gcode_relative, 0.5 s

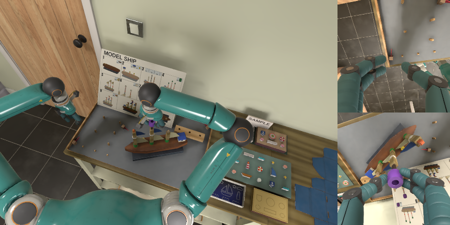R 420 -144 1089, 15 -5 -99, 52 85 4, 20, tips 0 -18 145, 12 18 146, -12 19 146. L 487 218 985, 0 0 -100, -51 -86 0, 27, tips 0 22 145, 12 -22 146, -12 -22 147. Base. Camera -24 -144 1839, 55 -8 -83, -2 -100 8

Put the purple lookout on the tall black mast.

T1 G91 G1 X-0.1 Y0.2 Z-9.2 A0.0 B0.0 C0.0 S5.0
T2 G91 G1 X0.0 Y0.0 Z0.0 A0.0 B0.0 C0.0 S27.1
